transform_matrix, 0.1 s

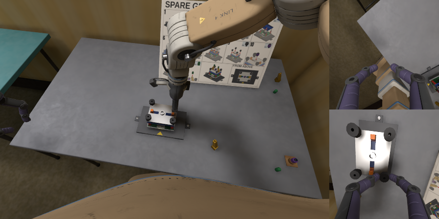R 401 -71 111, 0 0 -100, 98 -18 0, 20, tips 0 -18 146, 0 18 147. L 308 399 218, 0 0 -100, 68 -73 0, 29, tips 0 23 146, 0 -22 146. Base. Head -5 60. Camera 87 -3 624, 50 -4 -87, -8 -100 0
right matrix: 0.179 0.984 -0.002 0.401 0.984 -0.179 -0.004 -0.071 -0.004 -0.001 -1.000 0.111; gripper: 0.020; thumb: 0.000 -0.018 0.146; index: 0.000 0.018 0.147
left matrix: 0.735 0.678 0.002 0.308 0.678 -0.735 0.001 0.399 0.002 0.001 -1.000 0.218; gripper: 0.029; thumb: 0.000 0.023 0.146; index: 0.000 -0.022 0.146
base: 0.000 0.000 0.000
head: -0.085 1.046

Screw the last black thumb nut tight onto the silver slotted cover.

right matrix: 0.133 0.991 -0.002 0.401 0.991 -0.133 0.000 -0.071 0.000 -0.002 -1.000 0.111; gripper: 0.002; thumb: 0.000 -0.008 0.142; index: 0.000 0.003 0.141
left matrix: 0.735 0.679 0.003 0.308 0.678 -0.735 0.002 0.398 0.003 0.000 -1.000 0.218
